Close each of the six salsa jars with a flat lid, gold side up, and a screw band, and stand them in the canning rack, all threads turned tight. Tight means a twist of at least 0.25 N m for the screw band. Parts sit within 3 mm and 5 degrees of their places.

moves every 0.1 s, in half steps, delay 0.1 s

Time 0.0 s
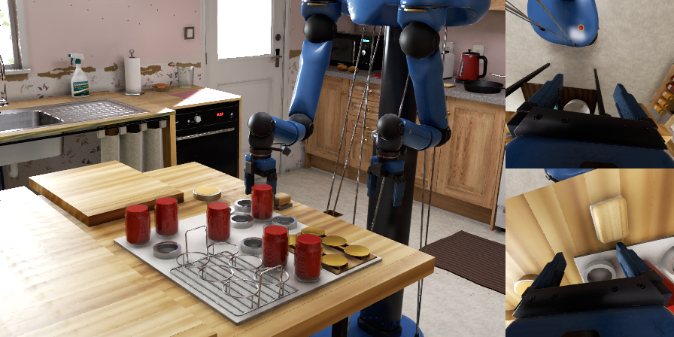C518 R510660685500600500560500420094e544620755 L606660685500600500560500420094e658620742

hold
R500494500 L500494500
R500480500e500482500 L500480500e500482500
R500464500e500464500 L500464500e500464500
R500454500e500456500 L500456500e500456500
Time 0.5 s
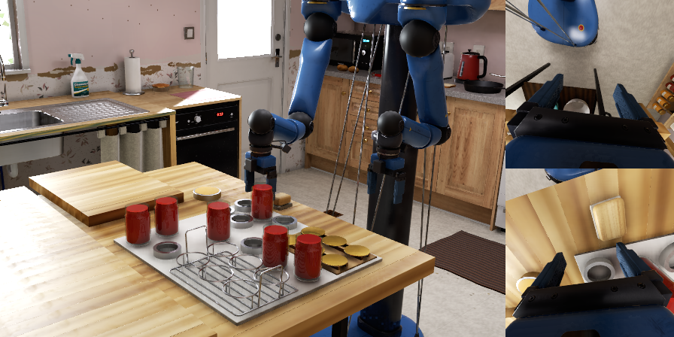C518 R510657685500600500561500420094e544619755 L606657684500600500560500420094e658619742

R501454502e500458500 L501454502e500458500
R501460502e500460500 L500460500e500458500
R500476500e501468502 L500474500e501466502
hold
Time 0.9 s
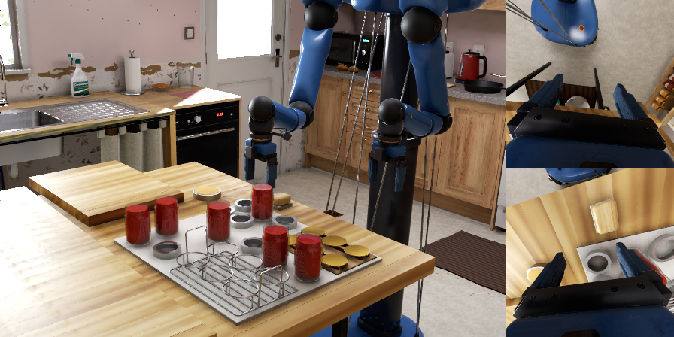C518 R510647685500600500561500420094e544609755 L606648684500600500560500420094e658609742

hold
hold
hold
hold
R501492502 L495498496
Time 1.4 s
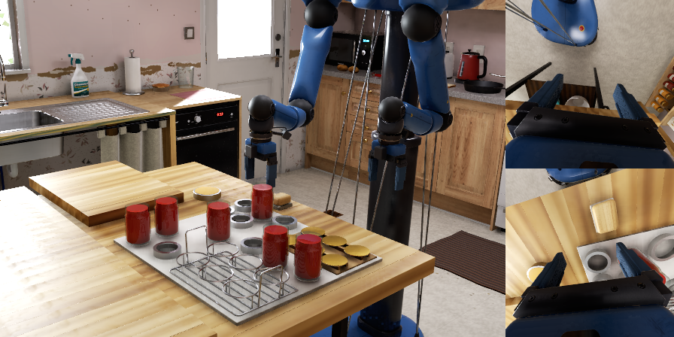C518 R510647685500600500561500420094e544608755 L606647684500600500560500420094e658607742

R503486500498498501500 L486494491498500501482
R505476496495484504500 L469488481494504509500
R510468493491466504478 L452484468489506518500
R519468489489442508500 L437478457480508527500
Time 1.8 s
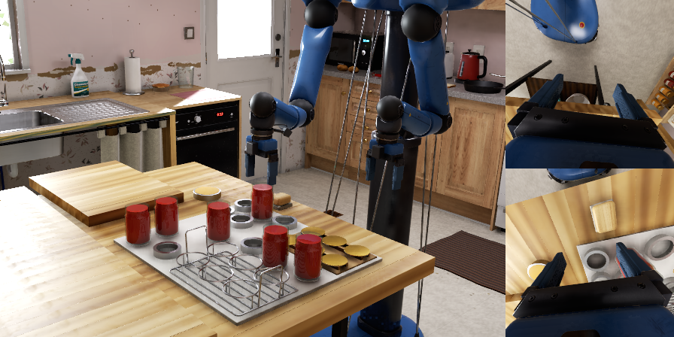C518 R511644685499600498565499424094e544608756 L602646682497600498559500420088e657609740

R527474486488420511500 L429474453475510533500
R534478485494410512500 L425470451475512538500
R537478486498408511500 L424468449477512539500
R537480486500406510500 L422468450477512539500
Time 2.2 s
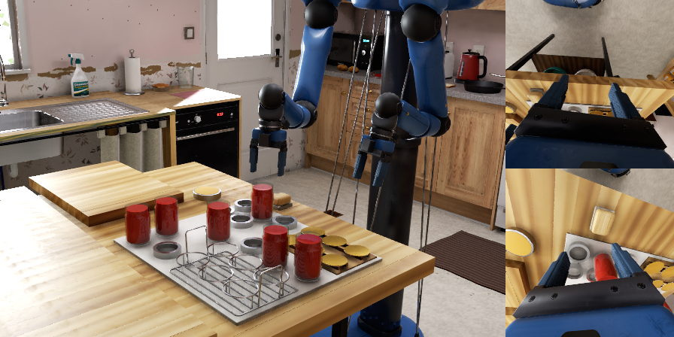C518 R516638682495599489595501469072e547609758 L587641672473595483553500415076e654610737

R535484487501408512500 L425470451477510539500
R532486486501418512500 L430472455480510537500
R531488488501430509500 L439472460485508531500
R530488490502448506500 L450478469490504520500
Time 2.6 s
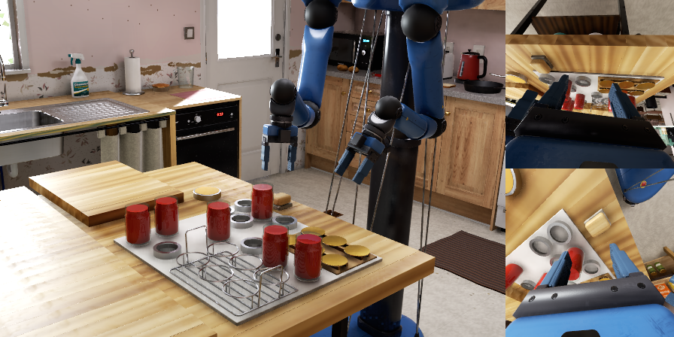C518 R524635679495599486593510536072e550609757 L571634662446580472546500411076e651612737

R526490491502468503500 L462484475494502509500
R517492493500486500500 L477490485
R508496497 L490494493
R503498500500500500500
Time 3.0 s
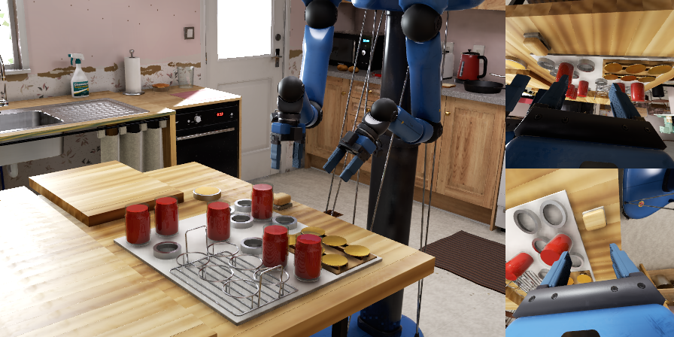C518 R529632677496599486579512560072e551609755 L562631656439573470544500410076e647614731

hold
hold
hold
hold
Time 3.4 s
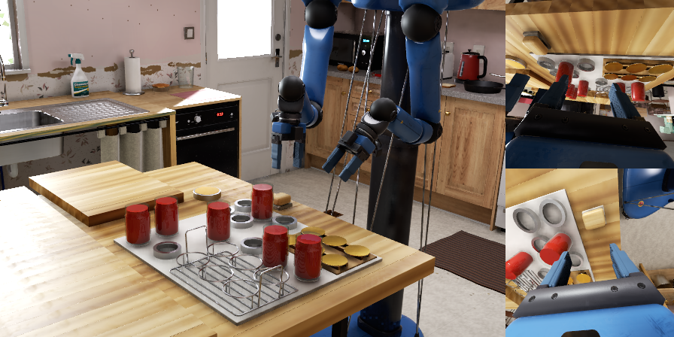C518 R530632677496599486579512560072e552609755 L562630656439573470544500410076e647614731

B503505501
B509514502
B516523503
R502504489 B521531504
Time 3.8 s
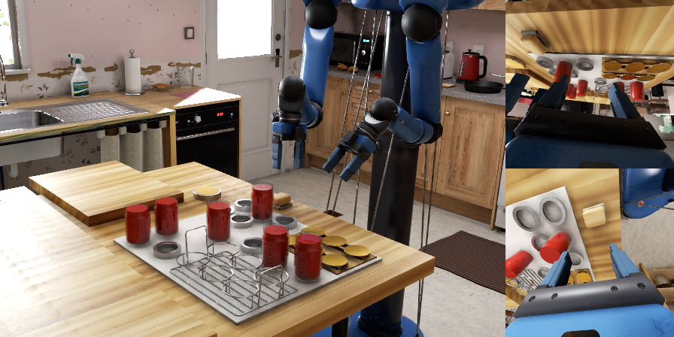C518 R530632675496599485579512560072e552609752 L562630654439573470544499410076e647614728

B526539505
B530546505
B534550506
B535552506
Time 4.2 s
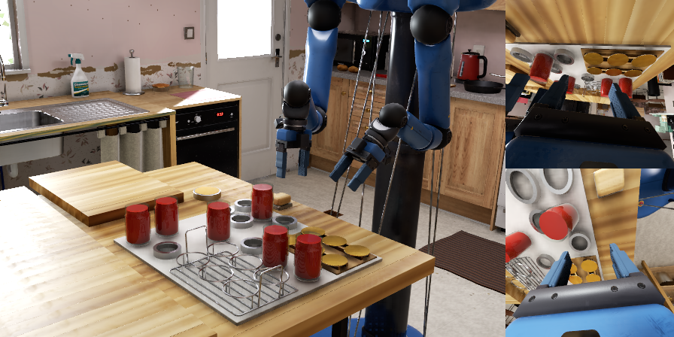C518 R533632653496599486578512561072e553609731 L565630632439573469545500411076e649614708

B535554507
B535553507
B534550506
B531546506
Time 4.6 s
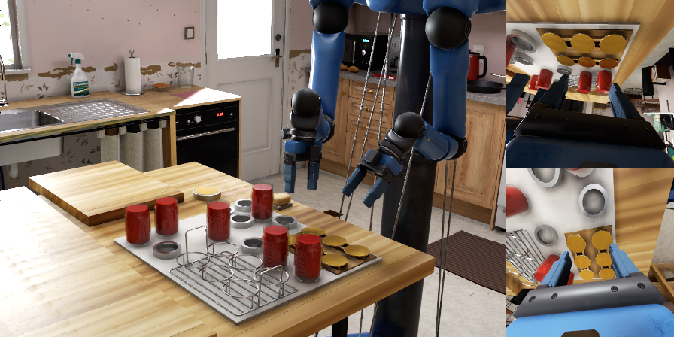C518 R537632623497599486577512563072e556609701 L570631603440573468547500412076e652614681

B527541505
B522534504
B517525503
L499496508 B511516502
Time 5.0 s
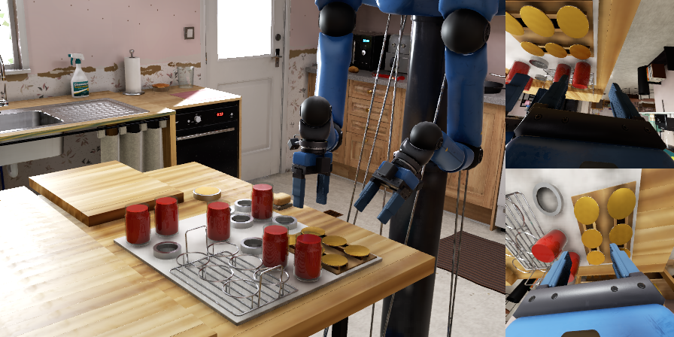C518 R541633599497599486576511564072e558609679 L574631579441573467549500413076e654614660

hold
hold
hold
hold
